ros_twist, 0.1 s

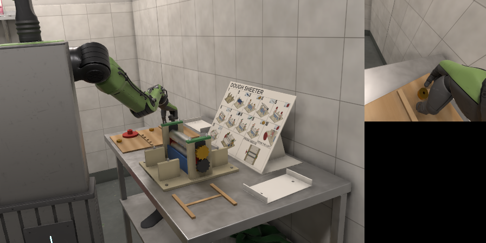R 645 -490 24, 0 0 -100, 67 -74 0, 26, tips 15 19 124, 15 75 125, 7 43 75, -10 40 66. Base. Camera -1024 -215 533, 94 -19 -28, -22 -97 -6

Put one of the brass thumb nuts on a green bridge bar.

twist: {linear: {x: 0.003, y: 0.002, z: -0.003}, angular: {x: 0.00, y: 0.00, z: 0.00}}
gripper: {position: 0.014}
thumb: {thumb_x: 0.000, thumb_y: 0.061, thumb_z: 0.000}
index: {index_x: 0.006, index_y: -0.059, index_z: 0.000}
middle: {middle_x: 0.000, middle_y: 0.000, middle_z: 0.000}
ring: {ring_x: 0.000, ring_y: 0.000, ring_z: 0.000}
cmd_vel: {linear: {x: 0.000, y: 0.000}, angular: {z: 0.00}}
